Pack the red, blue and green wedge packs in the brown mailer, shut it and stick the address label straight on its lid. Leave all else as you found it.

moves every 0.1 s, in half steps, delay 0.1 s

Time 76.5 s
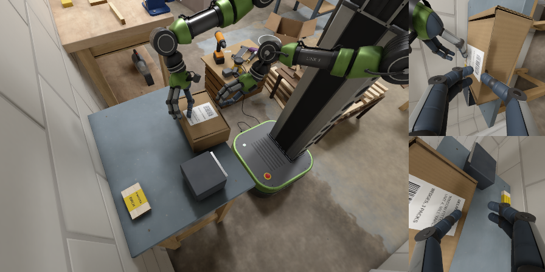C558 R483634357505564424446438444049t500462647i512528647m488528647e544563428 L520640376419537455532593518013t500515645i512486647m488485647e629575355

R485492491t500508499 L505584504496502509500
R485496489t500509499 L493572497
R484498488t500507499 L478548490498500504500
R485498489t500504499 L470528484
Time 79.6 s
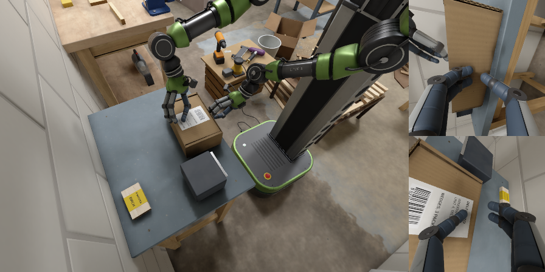C558 R480637354501564423443437447036t500474645i512528647m488528647e542562426 L511656372417531454527595515013t500515645i512485647m488485647e615572362

R575502533t500494502
R574504535
R569502532t500493502
R552490520t500493501
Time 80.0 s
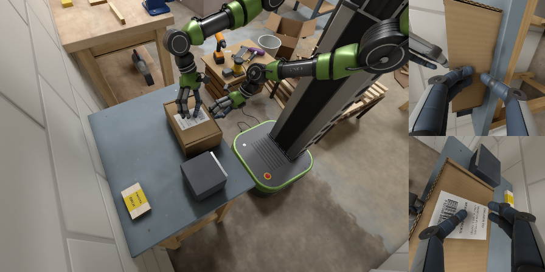C558 R491637360501564423443437447037t500474645i512528647m488528647e555569433 L511656372417531454527595515013t500515645i512486647m488485647e615572362

R528478502t500492501
R492472479
R460476462t500499500
R433484445t500503500 L503498499
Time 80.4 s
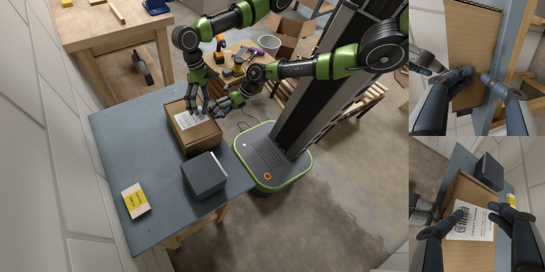C558 R497635361501564423443437447044t500467646i512528647m488528647e560571435 L511656372417531454527595515013t500515645i512486647m488485647e615572362

R419492433t500504499
R422498435
R434502443
R458514463
